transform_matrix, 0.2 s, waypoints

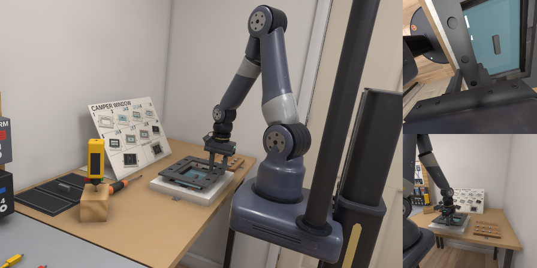R 306 -113 69, 0 0 -100, 100 1 0, 38. Base. Camera -28 899 481, 37 -90 -25, -91 -40 11
matrix: -0.005 1.000 -0.003 0.306 1.000 0.005 -0.005 -0.113 -0.005 -0.003 -1.000 0.069; gripper: 0.038
base: 0.000 0.000 0.000

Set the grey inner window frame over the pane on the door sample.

matrix: -0.012 1.000 0.006 0.305 1.000 0.012 -0.005 -0.112 -0.005 0.006 -1.000 0.066; gripper: 0.001
